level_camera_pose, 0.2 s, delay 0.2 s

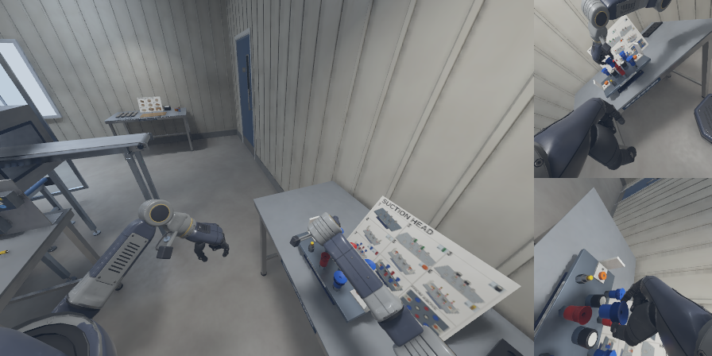R 244 554 439, 51 86 0, -2 1 100, 23, tips 15 20 124, 15 72 125, 7 44 72, -10 40 64, -22 39 58. L -169 523 351, 0 100 0, -96 0 -27, 29, tips 15 -16 124, 15 -77 125, 6 -44 74, -10 -40 66, -21 -39 60. Base. Camera 765, 0 54 84, 100 0 0
R561639360551586500498501600023t500500500i500500500m500500500r500500500l500500500 L458631338500600500404500473029t500500500i500500500m500500500r500500500l500500500 B500500500

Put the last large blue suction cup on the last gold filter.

R548646373551586502496500600020t500502500i500497499l500500501 Li500499500m500501500
